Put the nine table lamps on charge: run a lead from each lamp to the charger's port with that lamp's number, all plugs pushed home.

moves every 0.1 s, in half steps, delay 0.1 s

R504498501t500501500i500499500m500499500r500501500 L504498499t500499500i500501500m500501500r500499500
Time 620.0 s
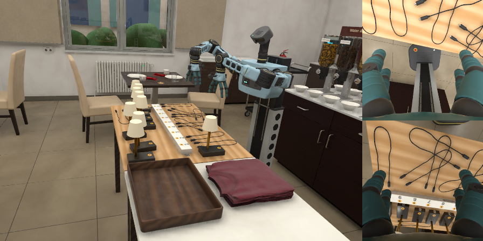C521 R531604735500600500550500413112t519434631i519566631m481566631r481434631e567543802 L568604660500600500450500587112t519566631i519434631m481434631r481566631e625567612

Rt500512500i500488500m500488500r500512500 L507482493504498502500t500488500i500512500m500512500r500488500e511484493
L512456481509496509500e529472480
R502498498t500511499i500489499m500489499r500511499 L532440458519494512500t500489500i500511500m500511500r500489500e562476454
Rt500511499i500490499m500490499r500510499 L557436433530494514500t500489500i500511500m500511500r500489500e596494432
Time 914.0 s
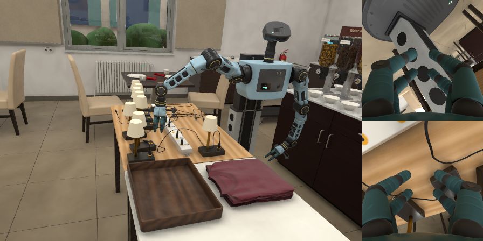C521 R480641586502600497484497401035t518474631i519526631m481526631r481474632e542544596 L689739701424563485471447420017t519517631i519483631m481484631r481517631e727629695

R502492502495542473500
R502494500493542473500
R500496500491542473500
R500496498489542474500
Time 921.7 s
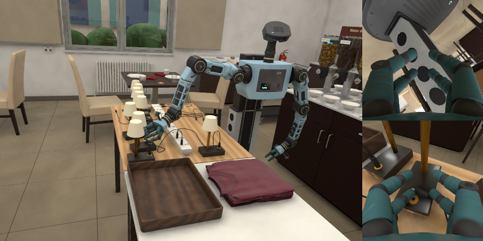C521 R465650572442543430423500564028t519478631i519522631m481520631r481478631e526555615 L689739701424563485471447420017t519517631i519483631m481484631r481517631e727629695

R501500510493446505500
R499500510491446505500
R499502508492446503500
R499504510492446503500
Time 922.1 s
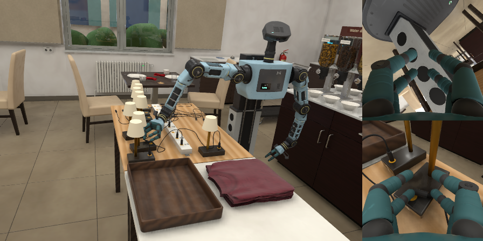C521 R465650573461539416409500542028t519478631i519522631m481522631r481478631e524561617 L689739701424563485471447420017t519517631i519483631m481484631r481517631e727629695

R499504510492450503500
R501502508494464501500
hold
hold
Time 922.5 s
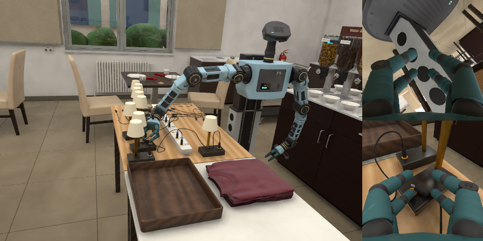C521 R465650574483535408402500518028t519478631i519522631m481522631r481478631e523571620 L689739701424563485471447421017t519517631i519483631m481484631r481517631e727629695

hold
hold
hold
hold
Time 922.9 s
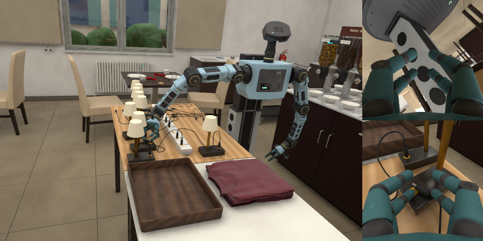C521 R465650574485534407401500516028t519478631i519522631m481522631r481478631e522572621 L689739701424563485471447420017t519517631i519483631m481484631r481517631e727629695

hold
hold
R501500496504492501500
R499500492506482501500
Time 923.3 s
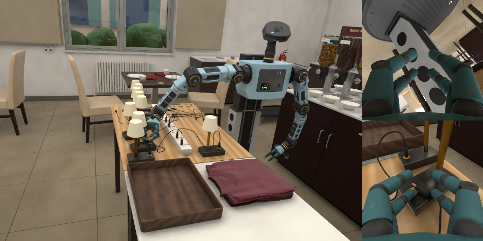C521 R465650574485535407401500515028t519478631i519522631m481522631r481478631e522573621 L689739701424563485471447420017t519517631i519483631m481484631r481517631e727629695

R500502488508476499500
R500502488508474499500
R501500490508480501500
hold
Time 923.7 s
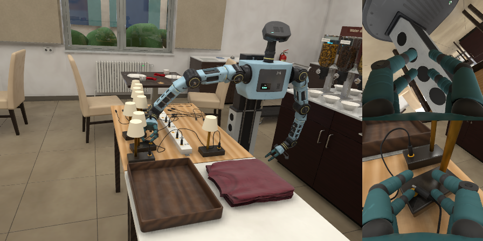C521 R465651572498539408400500502028t519478631i519522631m481522631r481478631e522577623 L689739701424563485471447420017t519517631i519483631m481484631r481517631e727629695

R502498498502496500500
Rt500506500i500495500m500495500r500504500
Rm500491500
Rt500506499i500495500m500496500r500504500
